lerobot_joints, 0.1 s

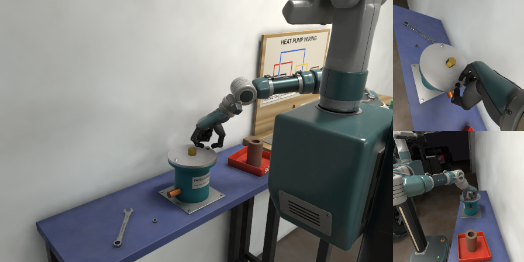R joints 99 62 -103 117 80 -48 19, 506 -138 930, -1 -1 -100, 77 64 -1, 11, tips 18 29 106, 17 66 108, 6 43 72, -10 40 63, -22 40 56. Torso joints 643. Camera -198 606 1407, 66 -65 -38, -69 -72 2
{"j1.pos": 98.7, "j2.pos": 62.5, "j3.pos": -103.4, "j4.pos": 117.1, "j5.pos": 79.8, "j6.pos": -48.4, "j7.pos": 19.1, "grip.pos": 11, "thumb_x.pos": 17.6, "thumb_y.pos": 28.9, "thumb_z.pos": 106.3, "index_x.pos": 17.4, "index_y.pos": 65.7, "index_z.pos": 107.8, "middle_x.pos": 6.4, "middle_y.pos": 43.5, "middle_z.pos": 71.5, "ring_x.pos": -9.7, "ring_y.pos": 40.2, "ring_z.pos": 62.5, "little_x.pos": -21.5, "little_y.pos": 39.8, "little_z.pos": 56.3, "t1.pos": 643.5}

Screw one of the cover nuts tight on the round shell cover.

{"j1.pos": 96.0, "j2.pos": 61.2, "j3.pos": -100.0, "j4.pos": 109.1, "j5.pos": 101.8, "j6.pos": -49.7, "j7.pos": -17.4, "grip.pos": 11, "thumb_x.pos": 17.1, "thumb_y.pos": 28.5, "thumb_z.pos": 106.7, "index_x.pos": 17.4, "index_y.pos": 64.6, "index_z.pos": 107.8, "middle_x.pos": 6.4, "middle_y.pos": 43.4, "middle_z.pos": 73.1, "ring_x.pos": -9.7, "ring_y.pos": 40.9, "ring_z.pos": 64.9, "little_x.pos": -21.7, "little_y.pos": 40.0, "little_z.pos": 57.8, "t1.pos": 641.4}
